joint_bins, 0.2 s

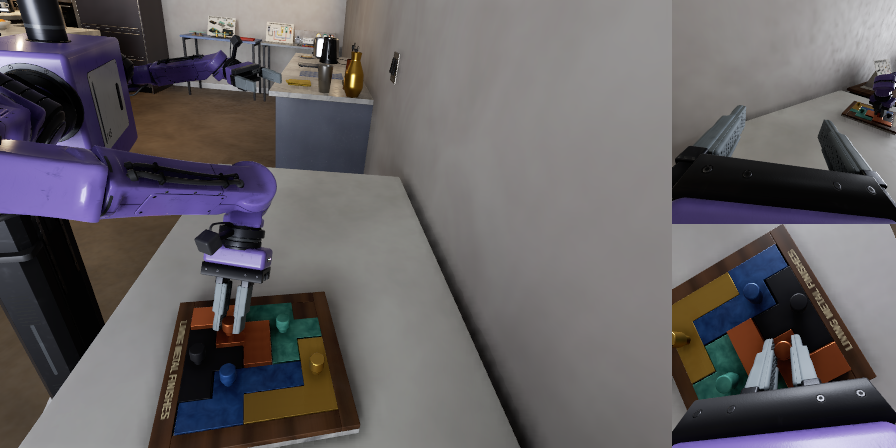R joints 145 77 17 125 36 118 115, 350 -442 51, -19 -46 -87, -93 38 0, 21. L joints 138 111 48 128 -28 -39 121, 474 267 288, 63 -78 -7, -78 -61 -15, 94. Torso joints 746. Base. Camera 373 -857 482, 27 82 -51, 96 -26 9

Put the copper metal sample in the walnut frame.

123 127 130 127 129 124 131 0 128 128 128 128 128 128 128 255 128 128 128 128
